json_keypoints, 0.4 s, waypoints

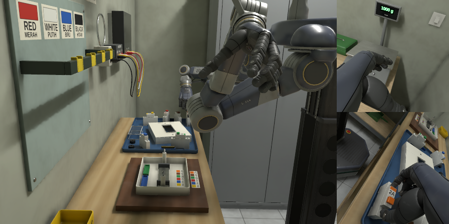R 338 -512 71, 0 0 -100, 1 100 0, 31, tips 15 14 125, 15 76 126, 6 44 75, -10 40 66, -21 39 60. L 366 517 424, 63 47 -62, 52 -85 -11, 96, tips 15 12 123, 21 -106 124, 4 -106 125, -13 -107 122, -28 -104 102. Base. Camera 468 980 483, -1 -96 -26, -100 1 2
{"right": {"points": [338.0, -512.5, 191.0, 337.6, -537.8, 70.9, 338.2, -486.7, 71.0], "thumb": [15.1, 14.2, 124.7], "index": [15.4, 76.5, 125.5], "middle": [5.9, 43.9, 74.6], "ring": [-9.8, 40.1, 66.4], "little": [-21.5, 39.2, 59.7]}, "left": {"points": [290.0, 460.6, 498.0, 396.0, 467.7, 417.5, 335.4, 565.8, 429.9], "thumb": [15.0, 12.0, 123.1], "index": [21.1, -105.6, 124.2], "middle": [4.0, -106.2, 125.3], "ring": [-12.6, -106.9, 121.5], "little": [-28.1, -104.4, 102.2]}, "base": [0.0, 0.0, 0.000]}

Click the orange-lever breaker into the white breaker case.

{"right": {"points": [337.9, -512.9, 189.4, 337.5, -534.8, 69.4, 338.1, -490.7, 69.5], "thumb": [15.2, 21.5, 124.7], "index": [14.4, 75.5, 125.5], "middle": [5.8, 43.9, 74.7], "ring": [-9.8, 40.0, 66.4], "little": [-21.5, 38.7, 59.1]}, "left": {"points": [289.6, 460.8, 497.9, 395.8, 467.8, 417.6, 335.2, 565.9, 429.8]}}
